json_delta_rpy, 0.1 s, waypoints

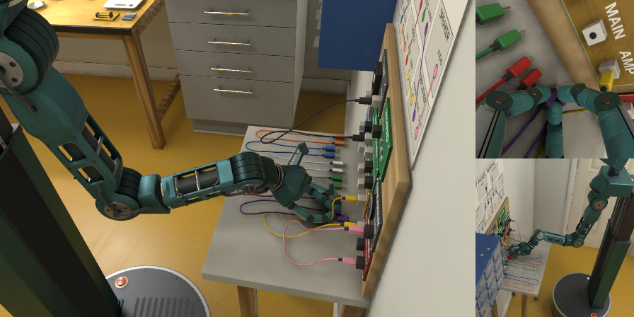R 598 44 18, 83 -17 -53, 9 -90 43, 11, tips 0 -14 152, 11 6 151, -12 7 152. Camera 447 -539 746, -6 72 -69, 100 3 -6

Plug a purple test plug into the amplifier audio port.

{"arm": {"position": {"x": -1.2, "y": 1.0, "z": -2.1}, "rotation": {"roll": 0.2, "pitch": 0.2, "yaw": 0.1}, "thumb": {"thumb_x": 0.0, "thumb_y": -0.3, "thumb_z": 0.0}, "index": {"index_x": -3.5, "index_y": -2.0, "index_z": 1.2}, "middle": {"middle_x": -1.5, "middle_y": 1.0, "middle_z": 0.4}}}
